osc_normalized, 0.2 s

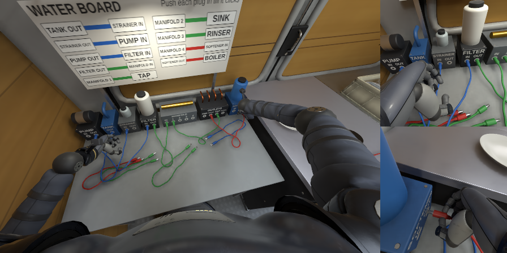R 666 -420 37, 39 14 -91, 4 -99 -14, 3, tips 19 33 106, 19 57 109, 7 45 63, -10 44 55, -22 42 50. L 439 301 142, 18 -46 -87, -93 -37 0, 14, tips 17 -27 106, 17 -67 108, 7 -43 75, -10 -40 66, -22 -39 59. Base. Head -6 54. Camera 122 -7 703, 58 -6 -81, -10 -100 0

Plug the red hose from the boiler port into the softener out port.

[0.008, 0.005, -0.002, 0.000, 0.000, 0.000, 1.00, 0.000, 0.000, 0.000, 0.000, 0.000, 0.000, 0.000, 0.000, 0.000, 0.000, 0.000, 0.000, 0.000, 0.000, 0.000, 0.000, 0.000, 0.000, 0.000, 0.000, 0.000, 0.71, 0.000, 0.000, 0.000, 0.000, 0.000, 0.000, 0.000, 0.000, 0.000, 0.000, 0.000, 0.000, 0.000, 0.000, 0.000, 0.000, 0.000, 0.000, 0.000, 0.000]
